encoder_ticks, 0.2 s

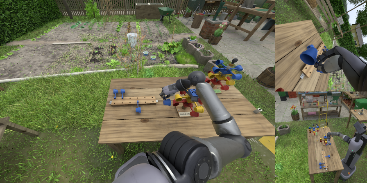R joints 135 127 68 122 -77 -88 -60, 306 -370 188, 19 -9 -98, 52 86 2, 1, tips 13 31 104, 20 44 105, 6 46 105, -8 36 47. Torso joints 757. Base. Head -33 50. Camera 114 -44 646, 54 -35 -77, -54 -84 0
3585,3498,2824,3437,1178,1049,1365,1,13,31,104,20,44,105,6,46,105,-8,36,47,757,0,0,2048,1673,2616

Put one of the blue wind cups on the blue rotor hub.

3546,3536,3018,3363,1268,875,1315,0,15,44,100,19,38,103,5,40,101,-8,36,47,757,0,0,2048,1674,2616
